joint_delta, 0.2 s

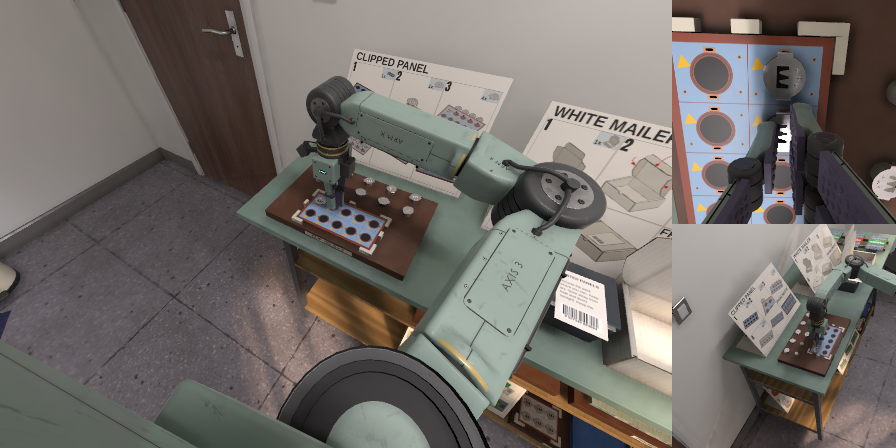R joints 30 97 -82 107 -81 96 -3, 659 196 55, 0 0 -100, 99 -14 0, 8. Torso joints 592. Base. Camera 228 27 517, 60 23 -77, 35 -94 0

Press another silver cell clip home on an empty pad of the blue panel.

R500492489501491492499501 B500500500
